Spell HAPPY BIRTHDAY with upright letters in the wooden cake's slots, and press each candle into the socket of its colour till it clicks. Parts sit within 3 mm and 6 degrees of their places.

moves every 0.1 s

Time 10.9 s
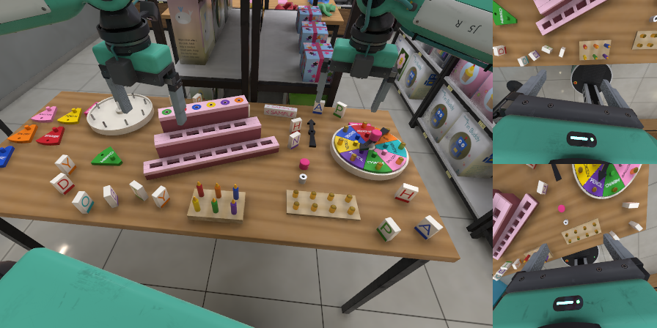C547 R558576366499600500594501467110e616534293 L457569345501600500595499467110e369527318

R501499498 L501499499500500500460
R507504495500498500500 L497506498500495500460
R516511490500495500500 L492518498500488500460
R526521485500491500500 L488529498500480500469
R533529481500487500500 L486535499501474501500
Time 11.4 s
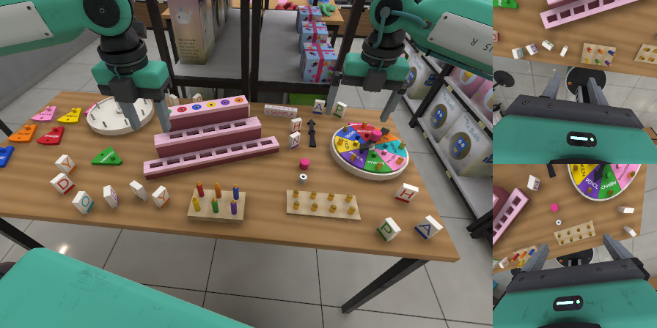C547 R566583361500600500597500477110e622537289 L454579345501600500599499489053e366531316

R535535481500485500500 L485538499501471501500
R532539482500485500500 L486540499500469500500
R523536486500488500500 L487541499500469500500e491514492
R513528491500492500500 L487541499501469500500
R506517496500496500500 L489540499501469500500
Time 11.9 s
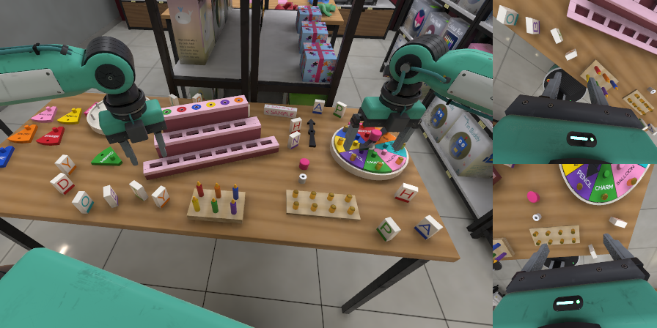C547 R578601354500600500600500498110e634548280 L446601346500600500589500546053e360541311

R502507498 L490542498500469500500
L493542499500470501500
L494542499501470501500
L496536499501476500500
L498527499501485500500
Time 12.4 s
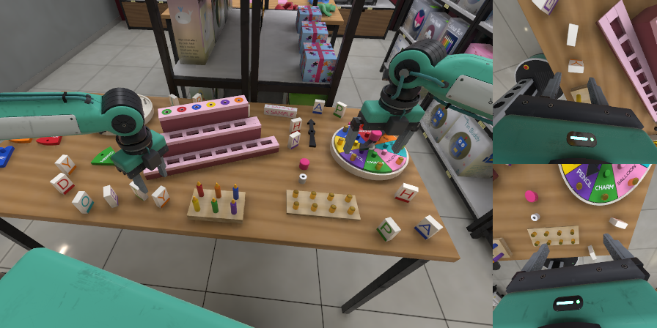C547 R578602354500600500600500498110e634549279 L443622346500600500558500582053e359548310

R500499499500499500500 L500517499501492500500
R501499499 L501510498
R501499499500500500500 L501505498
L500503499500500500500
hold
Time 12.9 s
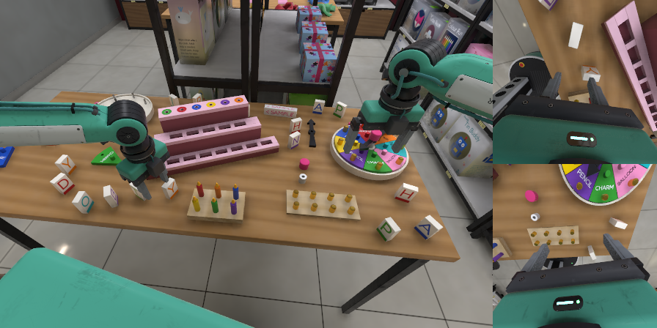C547 R578602354500600500600500499110e634548280 L443628346500600500551500586053e359549311

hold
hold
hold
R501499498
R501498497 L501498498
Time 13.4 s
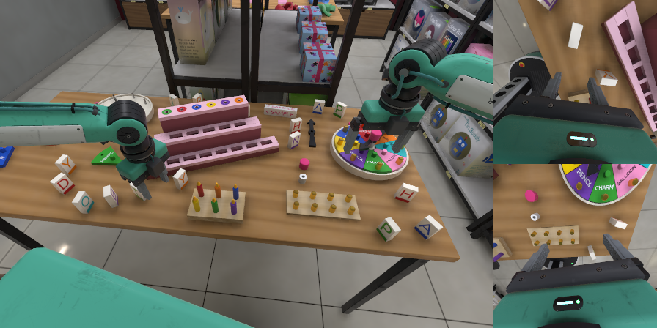C547 R578602354500600500600500499110e634548279 L443628346500600500552500586053e359549311

hold
L501498498
hold
hold
L496498500500511500500
L492497502500521500500
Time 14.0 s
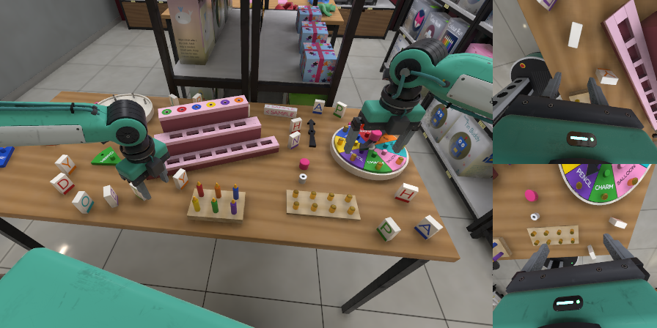C547 R578602354500600500600500499110e634548279 L443628345500600500553500585053e359549311

L490497502500526500500
L491497502499528500500
L491498502499529500500
L491498502500529500500
L491497501500529500500
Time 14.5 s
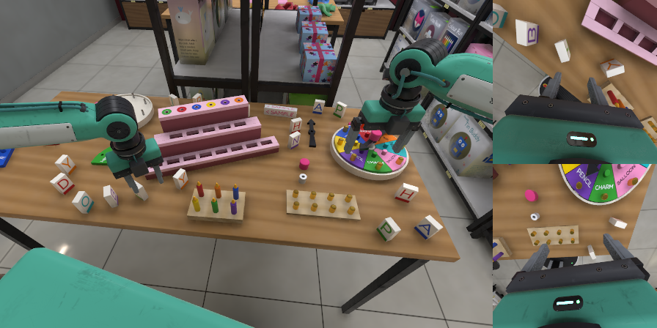C547 R578602354500600500600500499110e634548279 L437627348500600500590500543053e356551306

L490497501500529500500
L490498502500529501500
L491498502500529501500
L491497502500529500500
L491497501500529500500
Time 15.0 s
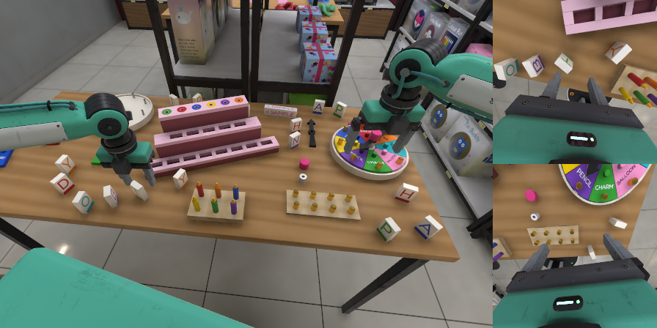C547 R578602354500600500600500499110e634548279 L432626349500600500600500490053e353553302

L491498501499529500500
L491498502499528500500
L491499502500524500500
L492501501500519500500
L495503500500511500500
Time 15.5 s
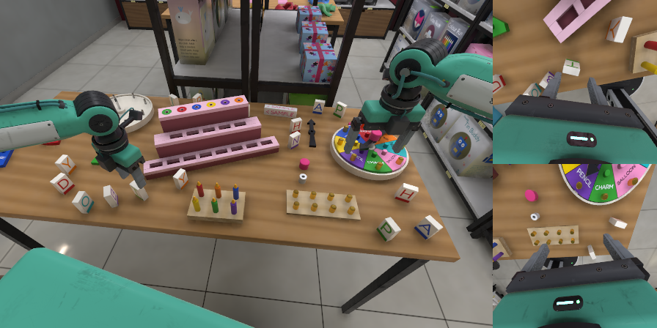C547 R578602354500600500600500499110e634548279 L427626351500600500584500446053e351554298

L499504500
L501503499
L501501499
L500500499
hold
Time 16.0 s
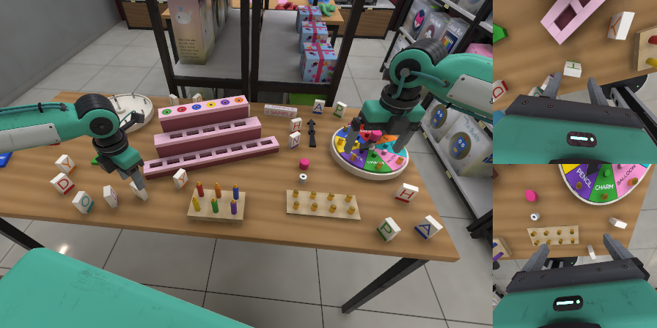C547 R578602354500600500600500499110e634548279 L426628351500600500582499443053e351555298

hold
hold
L500504500
L499510501e503497505
L499515501500501500500e503497506
L499517500
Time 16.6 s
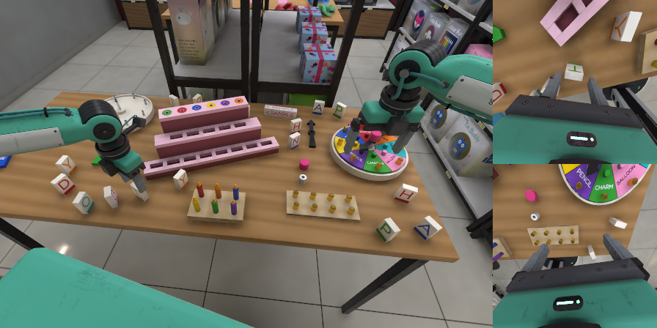C547 R578602354500600500600500499110e634549279 L426632352500600500582499443053e352555299

L500514499
L501509499
L501504499
hold
L500499499
hold
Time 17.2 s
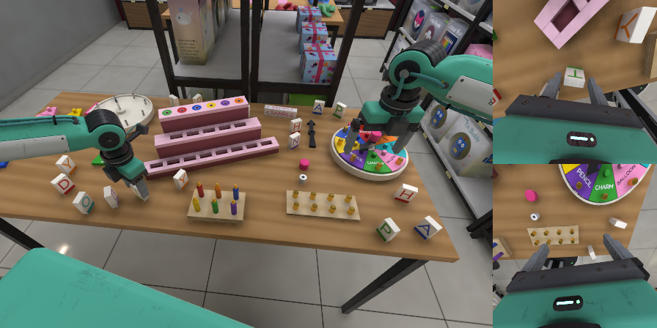C547 R578602354500600500600500499110e634549279 L426637352501600500582499442053e353555301

L500499499501500501474
hold
L501499499500500500500
hold
L501497499
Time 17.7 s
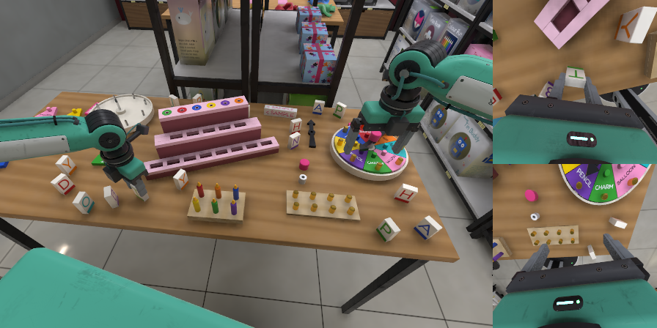C547 R578602354500600500600500499110e634549279 L426637352500600500582500442037e353555301

L501486499500498500500
L503473501500495500500
L511462506500489500500
L521457513500483500500
L530462521500480500500
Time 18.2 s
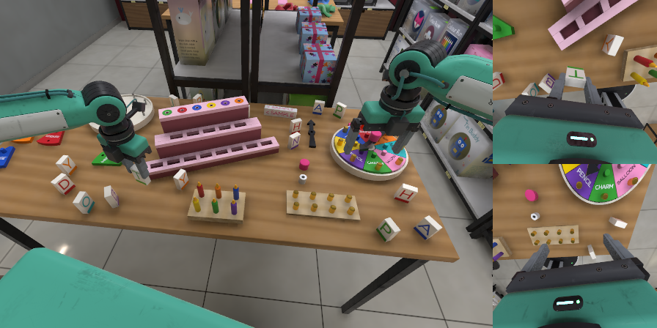C547 R578602354500600500600500499110e635549279 L432621356500600500592500460037e354553304

L537471527501479500500
L542480529501479500500e532479544
L543487530501479500500
L544493531501479500500
L544499531501479500500
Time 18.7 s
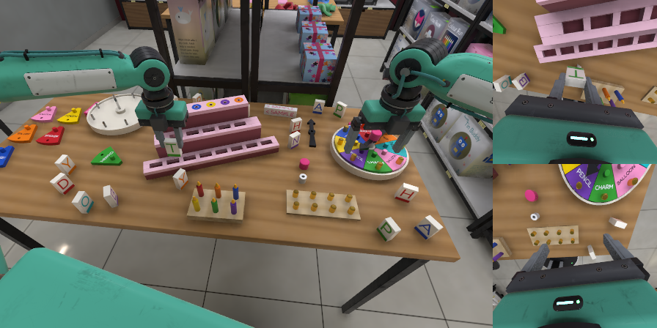C547 R578602354500600500600500499110e634548279 L455613372500600500600500498037e372543325

L543506531501479500500
L540511529501480500500e543496533
L530517521501485500500e535500525
L518519513501491499500
L507518505
